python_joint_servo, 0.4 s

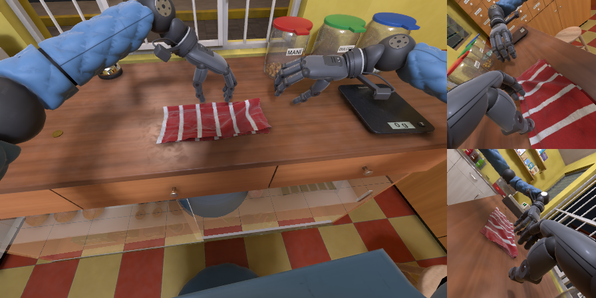R joints 77 70 -66 96 140 -52 -76, 548 -269 977, 28 44 -85, 14 86 49, 51, tips 17 13 124, 27 81 125, 6 81 125, -16 81 121. L joints 98 5 -76 58 105 -72 -40, 590 -70 969, 0 0 -100, 2 100 0, 52, tips 17 -12 124, 27 -81 125, 6 -81 125, -16 -82 121. Torso joints 272. Camera 166 -16 1268, 61 -11 -78, -18 -98 0
right.servo_j([1.352, 1.221, -1.148, 1.682, 2.443, -0.916, -1.324])
right.gripper.move(0.051)
right.move_thumb(0.017, 0.013, 0.124)
right.move_index(0.027, 0.081, 0.125)
right.move_middle(0.006, 0.081, 0.125)
right.move_ring(-0.016, 0.081, 0.121)
left.servo_j([1.704, 0.088, -1.331, 1.020, 1.828, -1.255, -0.703])
left.gripper.move(0.052)
left.move_thumb(0.017, -0.012, 0.124)
left.move_index(0.027, -0.081, 0.125)
left.move_middle(0.006, -0.081, 0.125)
left.move_ring(-0.016, -0.082, 0.121)
torso.move(0.272)

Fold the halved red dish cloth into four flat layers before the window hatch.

right.servo_j([1.607, 1.081, -1.328, 1.862, 2.071, -0.923, -0.783])
right.gripper.move(0.052)
right.move_middle(0.006, 0.080, 0.125)
left.servo_j([1.705, 0.085, -1.332, 1.006, 1.823, -1.251, -0.692])
left.move_middle(0.006, -0.080, 0.125)
